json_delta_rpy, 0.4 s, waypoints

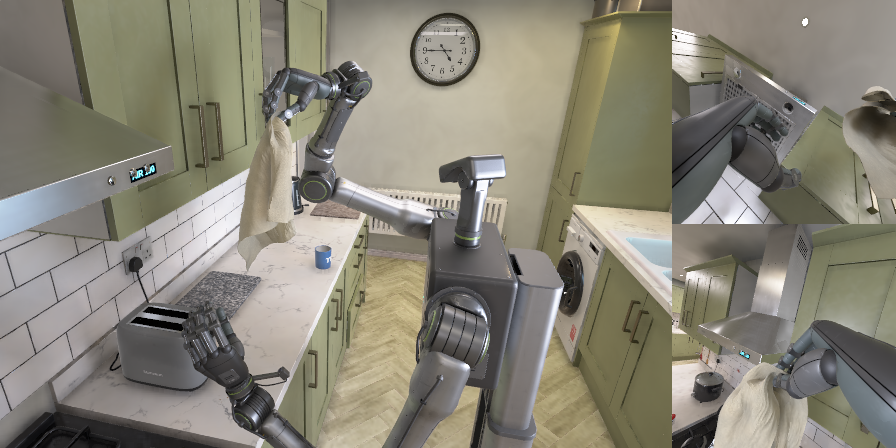R 509 115 1713, 31 67 -67, 70 32 64, 0, tips 19 45 149, 25 65 150, 2 61 151, -14 57 145, -33 60 129. L 601 294 1301, 53 -52 66, 4 -77 -64, 60, tips 18 -17 148, 25 -95 149, 5 -95 149, -15 -96 145, -33 -98 130. Camera 172 999 1828, 20 -91 -37, -97 -22 2

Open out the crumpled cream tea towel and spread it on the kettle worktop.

{"right": {"position": {"x": -18.2, "y": 48.9, "z": 48.7}, "rotation": {"roll": 0.3, "pitch": -0.2, "yaw": -0.1}, "thumb": {"thumb_x": 6.4, "thumb_y": 50.5, "thumb_z": -29.4}, "index": {"index_x": -2.2, "index_y": -29.2, "index_z": -15.0}, "middle": {"middle_x": 4.2, "middle_y": -17.4, "middle_z": -10.2}, "ring": {"ring_x": 1.1, "ring_y": -6.2, "ring_z": -3.1}, "little": {"little_x": 0.1, "little_y": 0.5, "little_z": 0.0}}, "left": {"position": {"x": -7.5, "y": -5.8, "z": 31.2}, "rotation": {"roll": -2.4, "pitch": -17.6, "yaw": 11.0}, "grip": 0.53, "thumb": {"thumb_x": 0.1, "thumb_y": 0.3, "thumb_z": 0.0}, "index": {"index_x": 0.0, "index_y": -0.1, "index_z": -0.3}, "middle": {"middle_x": 0.0, "middle_y": 0.9, "middle_z": -0.5}, "ring": {"ring_x": 0.0, "ring_y": -0.3, "ring_z": 0.0}, "little": {"little_x": 0.1, "little_y": 0.2, "little_z": 0.0}}}
